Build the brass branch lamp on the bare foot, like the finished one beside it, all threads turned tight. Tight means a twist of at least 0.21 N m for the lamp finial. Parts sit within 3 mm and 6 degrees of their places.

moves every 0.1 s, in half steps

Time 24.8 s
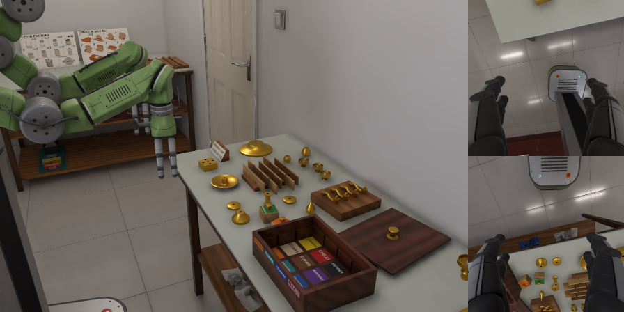C525 R440628510500600500483500598126t518426647i518574647m482574647r482426647e373582476 L406628593500600500517500402126t518574647i518426647m482426647r482574647e337585564

R499498498 L499498498
R512494499506510505500t500506500i500494500m500494500r500506500
R532488499515526511500t500512500i500489500m500489500r500511500 L497500500
R549484499526542518500t500511500i500489500m500489500r500511500
R558482498534552523500t500509499i500490499m500490499r500510499
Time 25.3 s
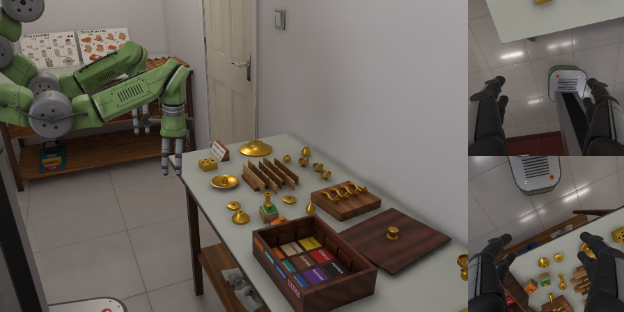C525 R448626511491598515506486599108t518438647i518562647m482562647r482438647e380578476 L406628593500600500517500402126t518574647i518426647m482426647r482574647e337585564

R559478496538556525500t500506500i500489500m500489500r500511500
R555480494538558525500t500505500i500489500m500489500r500511500
R551482495536558526500t500505500i500488500m500488500r500512500
R548482498536558526500t500507500i500489500m500489500r500511500
R546484499538558525500t500508500i500496500m500496500r500504500
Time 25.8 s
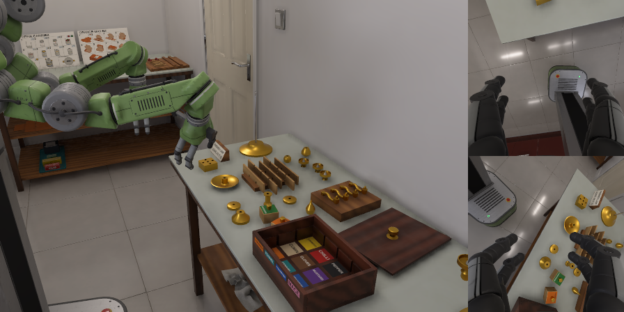C525 R463621511487583554561464571081t518448647i518545647m482545647r482455647e393572471 L406628593500600500517500402126t518574647i518426647m482426647r482574647e337585564

R546484499538560525500t500508500i500496500m500496500r500504500
R546486499535560524500t500508500
R546486499535558524500t500505500i500486499m500486499r500514499
R544486500538558525500t500499500i500499500m500499500r500501500
R544486500538560525500t500501500i500499500m500499500r500500499
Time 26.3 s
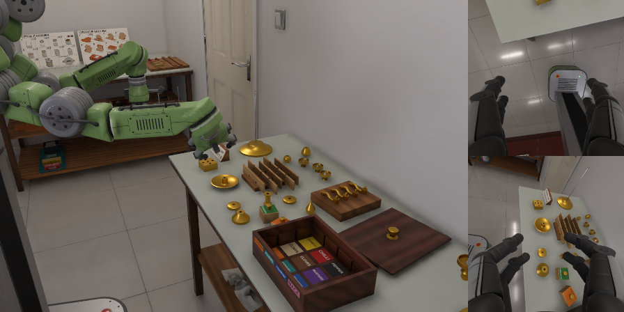C525 R477616512508559580594468514067t518456647i518538647m482538647r482462647e395573465 L406628593500600500517500402126t518574647i518426647m482426647r482574647e337585564

R546484501538560525500i500505500m500505500r500495500
R547482503536558523500
R545486504534554523500t500501500
R542486504529548519500
R535488504523538515500
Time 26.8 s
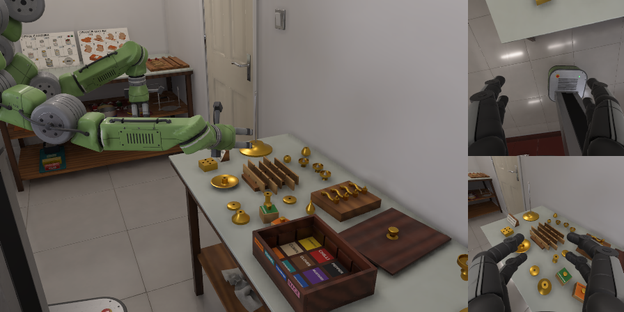C525 R490612512539538584592493461068t518458647i518542646m482542646r482459646e390577464 L406628593500600500517500402126t518574647i518426647m482426647r482574647e337585564

R526488506517528510500
R515492504510518507500
R507496503505508504500
R503498500
R500498500500502500500
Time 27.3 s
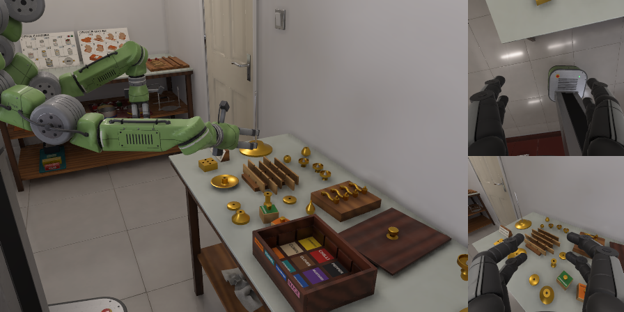C525 R495610513547534581587500450068t518458647i518542646m482542646r482459646e389578465 L406628593500600500517500402126t518574647i518426647m482426647r482574647e337585564

hold
hold
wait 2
R497498500
R494498499
hold
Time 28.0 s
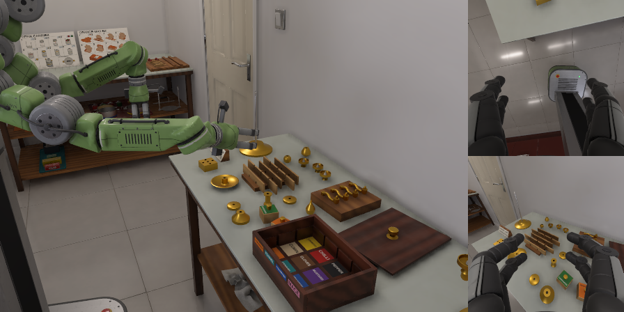C525 R494610513547535581586500450068t518458647i518542646m482542646r482459646e388578465 L406628593500600500517500402126t518574647i518426647m482426647r482574647e337585564

R497496500
hold
hold
R497500500
R497506500e500512500 L499504498e501506502
R497514500e500522500 L499514498e500516500
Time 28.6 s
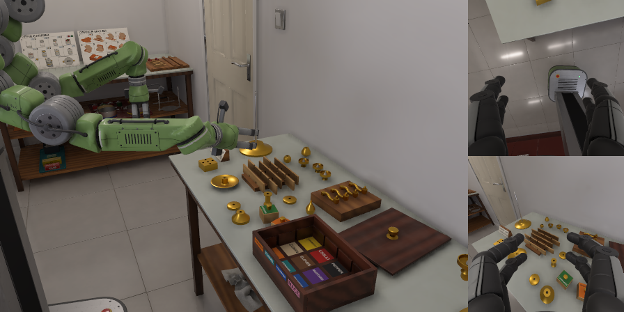C525 R494611513547535581586500450068t518458647i518542646m482542646r482459646e388579465 L406629593500600500517500402126t518574647i518426647m482426647r482574647e337585564

R498524501e503530500 L497526500e500526500
R498534501e503536500 L498534501e501536502
R497542500e502544499 L498542501e501546502
R499550498e502548499 L497550500e500550500
R499558498e503550500 L497558500e499552498
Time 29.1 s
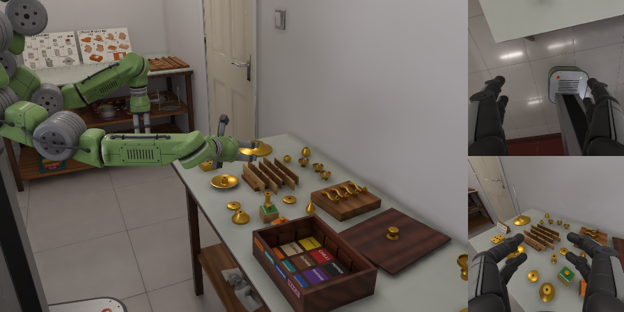C525 R494621513547535581586500450068t518458647i518542646m482542646r482459646e388589465 L406639593500600500517500402126t518574647i518426647m482426647r482574647e337596564

R497554500e503548500 L499556498e500550500
R497544500e500546500 L500546500e501546502
R497540500e500544500 L497540500e501544502
R497540500e503544500 L497540500e500544500
R497542500e503544500 L497542500e500544500
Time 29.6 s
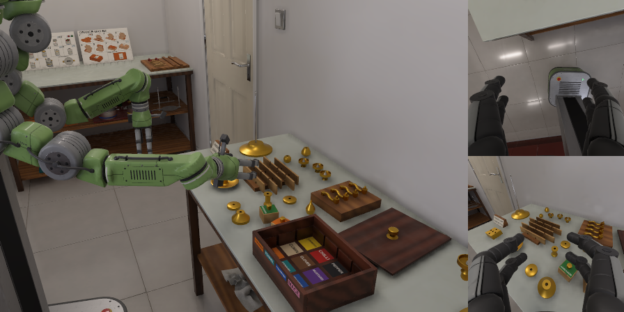C525 R494635513547535581586500450068t518458647i518542646m482542646r482459646e388602465 L406653593500600500517500402126t518574647i518426647m482426647r482574647e337609563

R498542501e503544500 L498544501e501544502
R500544500e503544500 L498544501e501544502
R499542498e503544500 L500542500e501544502
R497542500e500544500 L499542498e500544500
R497540500e500544500 L497540500e500544500
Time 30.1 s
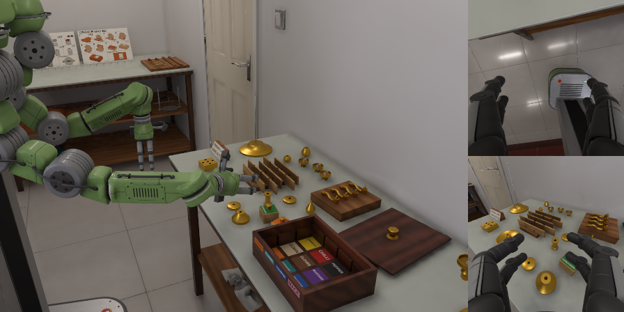C525 R494647513547535581586500450068t518458647i518542646m482542646r482459646e388614465 L406665593500600500517500402126t518574647i518426647m482426647r482574647e337620563

R497542500e502544499 L497542500e500544500
R497542500e503542500 L498542501e501544502
R498540501e503542500 L500542500e501542502
R498540501e503542500 L499540498e500542500
R499540498e502542499 L497540500e500542500
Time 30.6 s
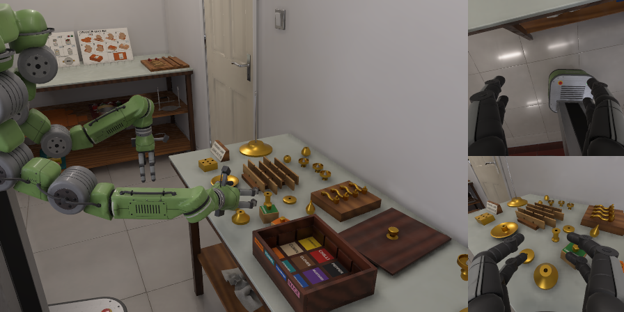C525 R494658513547535581586500450068t518458647i518542646m482542646r482459646e388625465 L406676593500600500517500402126t518574647i518426647m482426647r482574647e337632563

R497538500e500542500 L497538500e500542500
R497530500e500540500 L498532501e503538500
R498520501e500530500 L500522500e503528500
R500510500e502516499 L499512498e503516500
hold
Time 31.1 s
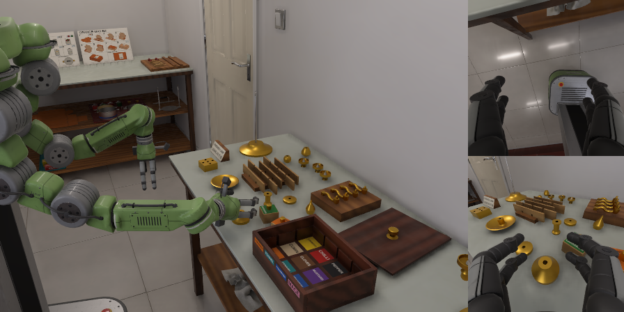C525 R494666513547535581586500450068t518458647i518542646m482542646r482459646e388634465 L406684593500600500517500401126t518574647i518426647m482426647r482574647e337641564

hold
hold
L498500501
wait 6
R497500500
R494504499
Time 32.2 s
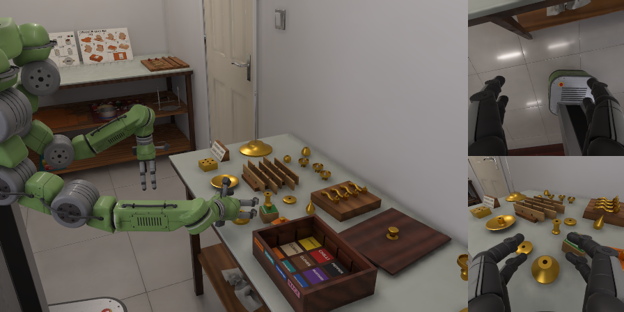C525 R494666513547535581586500450068t518458647i518542646m482542646r482459646e388634465 L406684593500600500517500402126t518574647i518426647m482426647r482574647e337641564

R493508500
R494510499
R496510501
R497512500
R497510500
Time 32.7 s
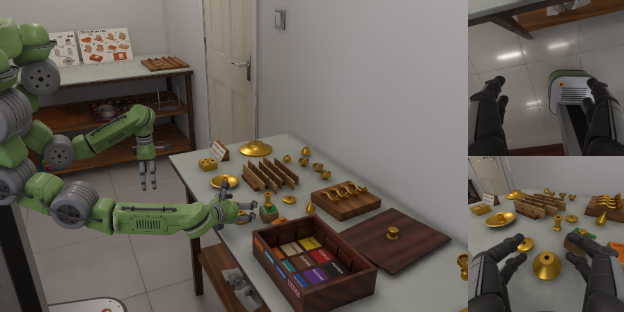C525 R493669513547535581586501450068t518458647i518542646m482542646r482459646e387635465 L406684593500600500517500402126t518574647i518426647m482426647r482574647e337641564

R499510498
R500510500
R500510500
R497510500
R497510500
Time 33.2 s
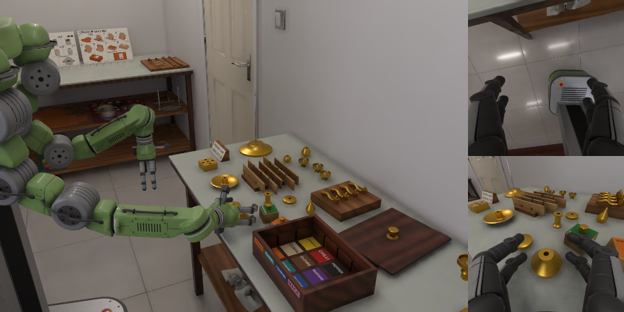C525 R493672513547535581586500450068t518458647i518542646m482542646r482459646e388636465 L406684593500600500517500402126t518574647i518426647m482426647r482574647e337641564

R497510500
R498510501
R498510501
R499506498
R499504498
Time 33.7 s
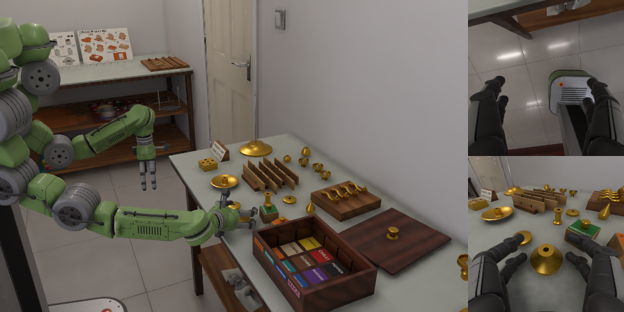C525 R493675513547535581586500450068t518458647i518542646m482542646r482459646e388637465 L406684593500600500517500402126t518574647i518426647m482426647r482574647e337641564

R497504500
R498506501
R498506501
R497498500
hold
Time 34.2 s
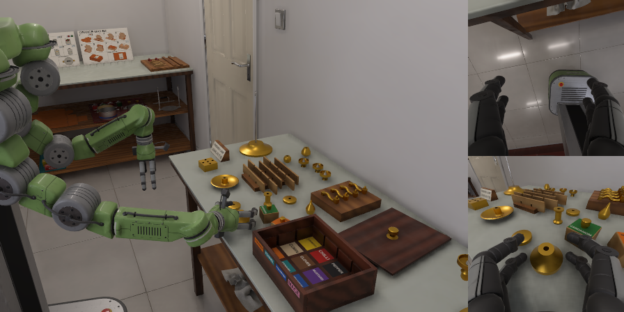C525 R493675513547535581586500450068t518458647i518542646m482542646r482458646e389637465 L406684593500600500517500402126t518574647i518426647m482426647r482574647e337641564

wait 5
R498496501
hold
hold
hold
R499498498t500506500i500494500m500494500r500506500
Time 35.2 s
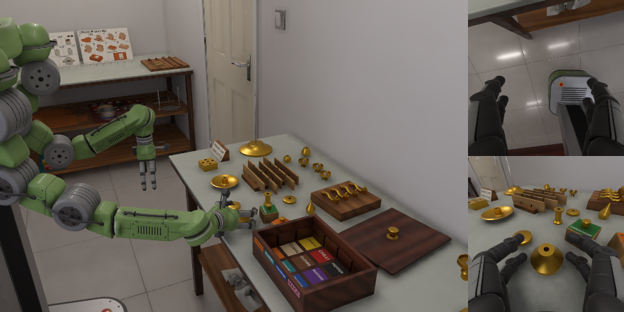C525 R493675513547535581586500450068t518458647i518542646m482542646r482458646e388637465 L406684593500600500517500402126t518574647i518426647m482426647r482574647e337641564

Rt500511500i500489500m500489500r500511500
Rt500512500i500488500m500488500r500512500
Rt500501500i500498500m500498500r500502500
Rt500505498i500492498m500490498r500510498
Rt500514496i500479494m500475494r500525494
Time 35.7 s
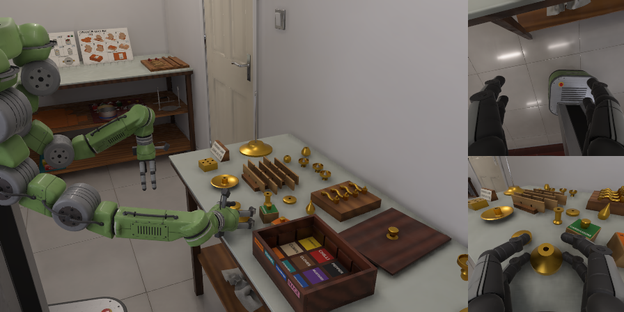C525 R493675513547535581586500450047t518468646i518531646m482535647r482465647e388637465 L406684593500600500517500402126t518574647i518426647m482426647r482574647e337641564

Rt500524492i500466487m500462486r500538486
Rt500520493i500472488m500461485r500539485
Rt500509497i500487495m500462486r500537486
Rt500484507i500524511m500492501r500508501
Ri500525511m500491501r500509501
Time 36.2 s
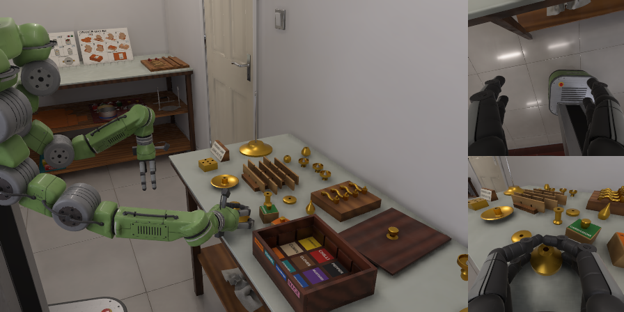C525 R493675513547535581586500450004t518486642i518506639m482534647r482466647e388637465 L406684593500600500517500402126t518574647i518426647m482426647r482574647e337641564

Rm500489500r500511500
Rm500487498r500513498
Rm500485497r500514497
Ri500501500m500484497r500516497
Rm500483497r500517497
Rm500481496r500518496
Rm500480496r500520496
Rm500478495r500521495
Rm500477494r500522495
R498490501m500476494r500523494
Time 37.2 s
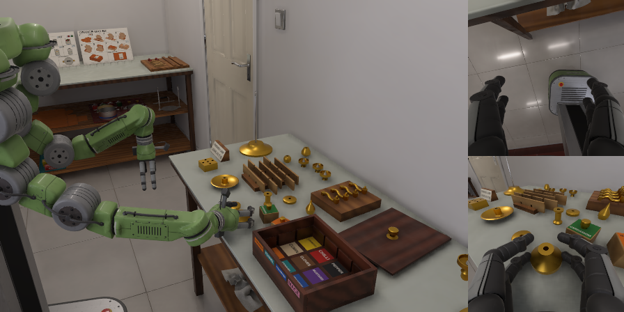C525 R493675513547535581586500450037t518474647i518526647m482534648r482466648e388637465 L406684593500600500517500402126t518574647i518426647m482426647r482574647e337641564

R498474501m500475493r500525493
R501446504500498497500m500474493r500526493
R504416509500494497500m500473492r500527492
R507396520500490500500m500471491r500528492
R510388527500488500500m500470491r500529491
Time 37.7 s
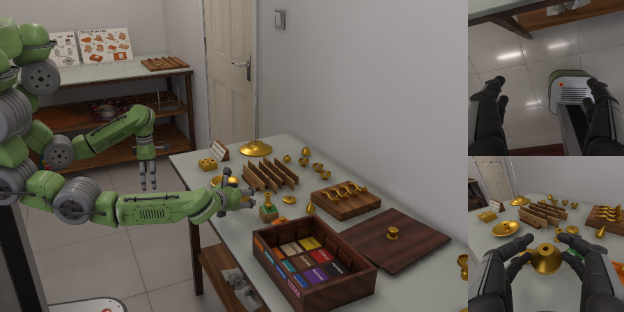C525 R495656516543535583589500454037t518474647i518526647m482533648r482467648e390632465 L406684593500600500517500402126t518574647i518426647m482426647r482574647e337641564

R512388531500486500500m500469490r500530490
R515388534502484499500m500468490r500531490
R513388535502482499500m500467489r500532489
R513390535500482500500m500466488r500533488
R513392535500484500500m500465487r500534488
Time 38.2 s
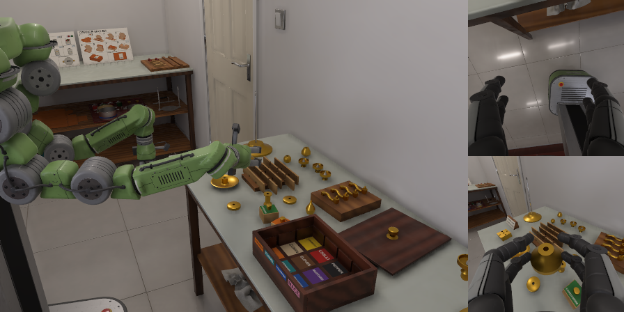C525 R499627525530534589595500468037t518474647i518526647m482533648r482467647e402619467 L406684593500600500517500402126t518574647i518426647m482426647r482574647e337641564

R513396535500486500500m500464487r500535487
R511404532500486500500m500463486r500536487
R508416529502488499500m500462485r500537486
R505432521500492497500m500461485r500538485
R503450515m500461484r500539484
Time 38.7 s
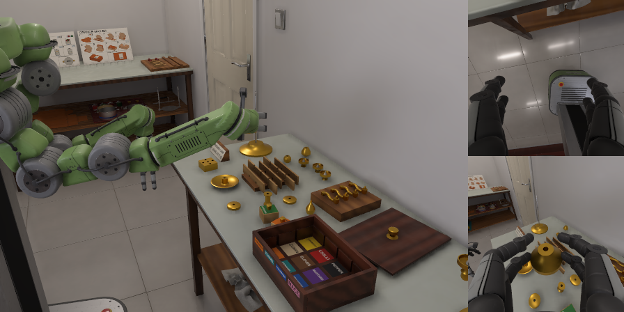C525 R502605533521534592598499478037t518474647i518526647m482533647r482467647e413605470 L406684593500600500517500402126t518574647i518426647m482426647r482574647e337641564

R501466509500498500500m500460484r500540484
R500482503m500459484r500541484
R498492501
Rm500504503r500498502
Rm500517507r500484507
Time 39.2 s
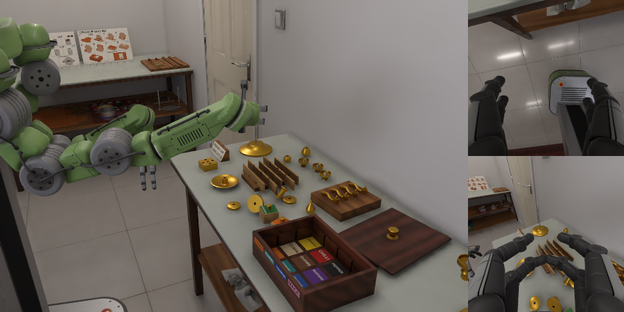C525 R502602534520534592598500479037t518474647i518526647m482508640r482493640e415601471 L406684593500600500517500402126t518574647i518426647m482426647r482574647e337641564

Rm500520507r500481507
Rm500516505r500484505
Rm500508502
hold
hold
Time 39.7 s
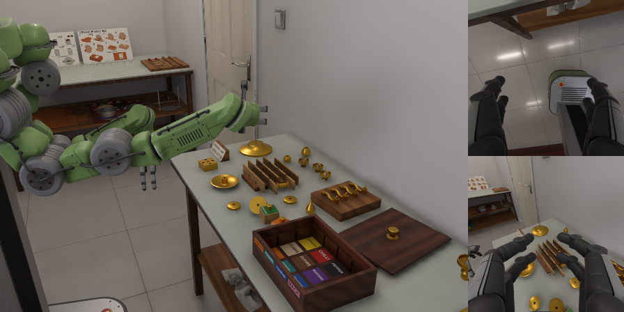C525 R502602534520534592598500479037t518473647i518526647m482526647r482474647e415602471 L406684593500600500517500402126t518574647i518426647m482426647r482574647e337641564

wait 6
B501499502
B506496510
B514492522
B523488534
B531485545
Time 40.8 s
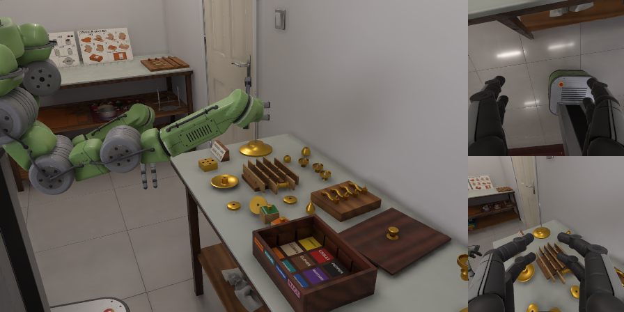C525 R505601543515534593599499485037t518473647i518526647m482526647r482474647e424601474 L406684596500600500523500403126t518574647i518426647m482426647r482574647e340641562

B537482555
B542479564
B546477570
B549476574
B551476577
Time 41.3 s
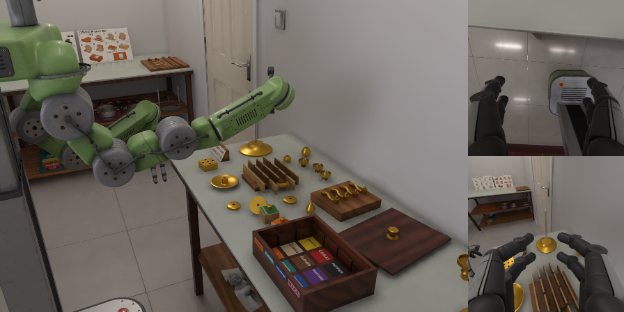C525 R518602579492534594600500509037t518473647i518526647m482526647r482474647e455601493 L409684607500600500546500411126t518574647i518426647m482426647r482574647e352641559

B551476577
B550477576
B548478572
B544479566
B539480558
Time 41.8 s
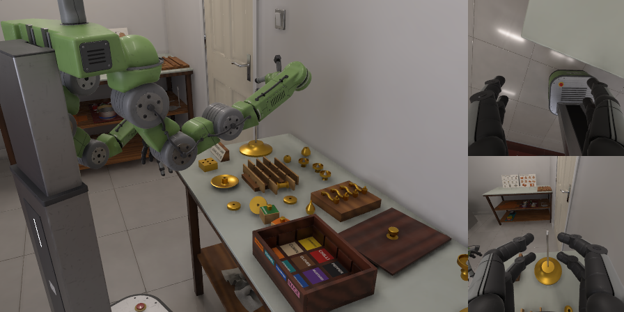C525 R521602624466534588593500536037t518473647i518526647m482526647r482474647e483602524 L408684621500600500569500427126t518574647i518426647m482426647r482574647e367641558

B532483549
B525487539
B517491528
R493494497 B510495515
hold
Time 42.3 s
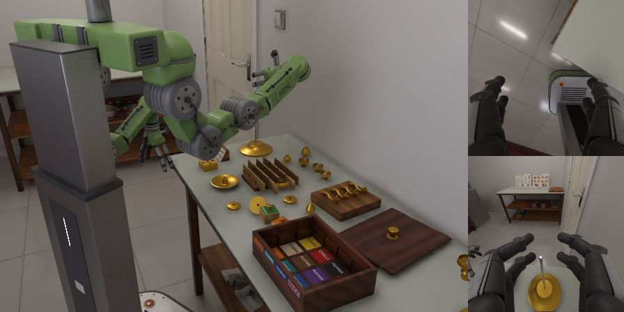C525 R518602645455534583588500548037t518473647i518526647m482526647r482474647e493602540 L406684627500600500577500437126t518574647i518426647m482426647r482574647e374641559

hold
hold
hold
hold
hold
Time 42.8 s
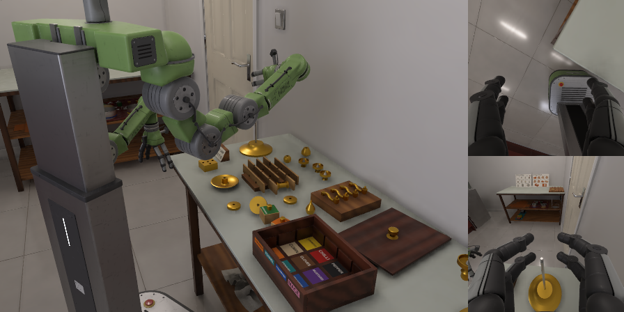C525 R518602645455534583588500548037t518473647i518526647m482526647r482474647e493601540 L406684627500600500577500437126t518574647i518426647m482426647r482574647e374641560

hold
hold
hold
hold
R508514474494502495500t500499500i500501500m500502500r500498500 L483510525t500498500i500502500m500502500r500498500
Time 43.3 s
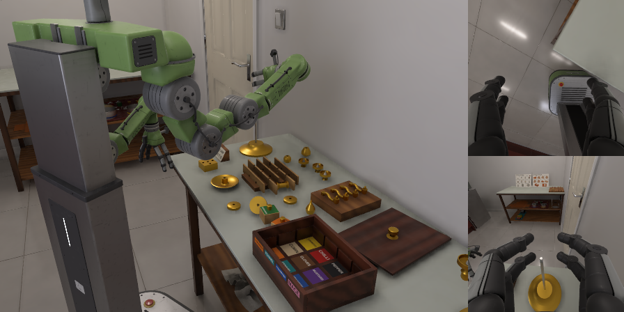C525 R518602645455534583588500548037t518473647i518526647m482526647r482474647e493601540 L406684627500600500577500437126t518574647i518426647m482426647r482574647e374641560

R520532449485504489500t500493500i500507500m500507500r500493500 L469522550t500493500i500507500m500507500r500493500
R528546430477508482500t500488500i500512500m500512500r500487500 L463528561t500488500i500512500m500512500r500488500
R532554418472510478500t500487500i500514500m500514500r500486500 L463526561t500489500i500511500m500511500r500489500
R533558412465510476500m500510500 L468520551t500492500i500511500m500511500r500489500
R534558411461512474500 L476514535t500494500i500511500m500511500r500489500
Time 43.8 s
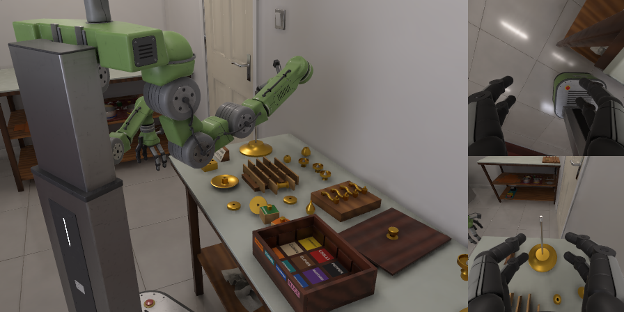C525 R525615626469558575591495541065t518460647i518540647m482540647r482460647e490605531 L398691642500600499577499437103t518560647i518441647m482441647r482559647e377643570

R534558411460512472500 L487508519t500495500i500511500m500511500r500489500
R534560411460512472500 L494504509t500495500i500511500m500511500r500489500
R534560414460512472500 L497500502t500493500i500511500m500511500r500489500
R534562414460512472500 Lt500492500i500511500m500511500r500489500
R532560415463512473500e482536486 Lt500491500i500504500m500504500r500496500e500498500
